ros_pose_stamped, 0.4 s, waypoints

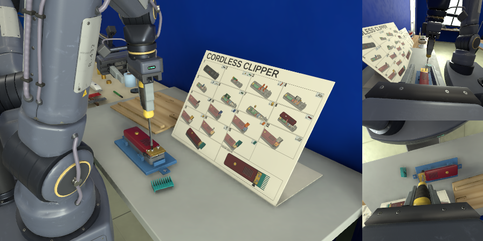R 322 -61 191, 1 0 -100, 14 99 0, 29. L 355 102 214, 0 -97 -26, -100 0 0, 42. Base. Camera 17 -665 469, 50 74 -44, 82 -57 -3
right_pose: {position: {x: 0.3221, y: -0.0606, z: 0.1909}, orientation: {x: 0.070, y: 0.998, z: 0.001, w: 0.005}}
right_gripper: {position: 0.0288}
left_pose: {position: {x: 0.3549, y: 0.1025, z: 0.2145}, orientation: {x: 0.562, y: -0.560, z: 0.432, w: 0.429}}
left_gripper: {position: 0.0416}
base: {forward: 0.0000, left: 0.0000, turn_left: 0.000}

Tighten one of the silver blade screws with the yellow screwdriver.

right_pose: {position: {x: 0.3237, y: -0.0592, z: 0.1874}, orientation: {x: 0.491, y: 0.871, z: 0.002, w: -0.001}}
right_gripper: {position: 0.0118}
left_pose: {position: {x: 0.3551, y: 0.1027, z: 0.2145}, orientation: {x: 0.562, y: -0.560, z: 0.431, w: 0.429}}
